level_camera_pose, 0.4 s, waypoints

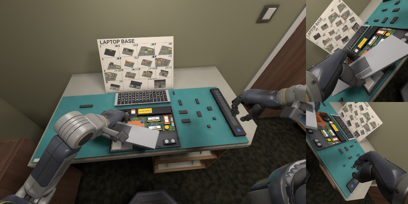R 314 389 271, 0 100 0, -50 0 86, 13, tips 15 33 125, 24 61 126, 6 61 125, -10 40 66, -22 39 60. L -137 482 265, 1 100 3, -27 3 -96, 73, tips 16 -3 124, 24 -91 125, 6 -91 125, -10 -42 56, -22 -41 51. Base. Camera 1429, 0 76 65, 100 0 0
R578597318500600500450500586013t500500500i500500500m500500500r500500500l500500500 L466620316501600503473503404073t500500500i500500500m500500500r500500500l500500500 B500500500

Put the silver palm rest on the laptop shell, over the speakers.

R579597318500600500450500586013l501500499 L484621313501600503500503400058t500490501i500504500m500505500l501501501
